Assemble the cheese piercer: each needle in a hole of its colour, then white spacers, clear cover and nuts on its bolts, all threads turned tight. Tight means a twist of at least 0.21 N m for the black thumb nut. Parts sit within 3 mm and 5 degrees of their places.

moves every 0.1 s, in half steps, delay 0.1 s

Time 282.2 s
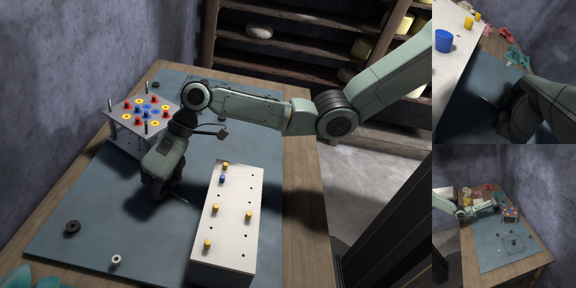C541 R485651372500600500440500420001t522540629i525567631m508553590r487548580e584595395

R500492500t501504499i501496499
R500482500m500500496r500500497
R500478500m500500496r500500497
R500476500t500504499i500496498m500500496r500500497
R500470500m500500496r500501497
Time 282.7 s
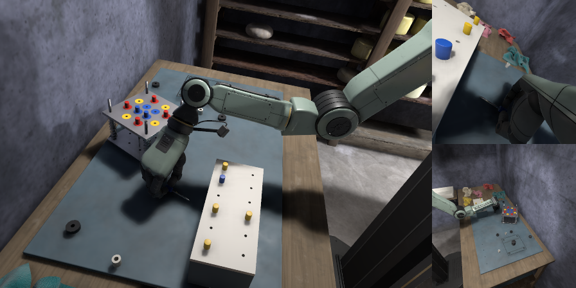C541 R485648372500600500440500420000t522541628i525567631m508552583r487549574e584595395

R500466500500504500500
R500474500499508498500m500501497r500501498
R502488499499510498500
R502512499500510500500r500501498
R500532500500508500500
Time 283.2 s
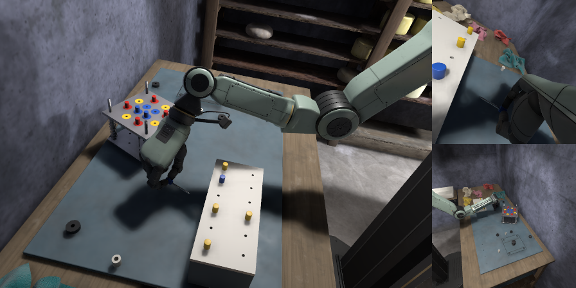C541 R485641372501600500436500423000t522541628i525567631m508553578r487550571e585595395

R500534500500504500500
R500526500
R502522499
R500520500
R500512500
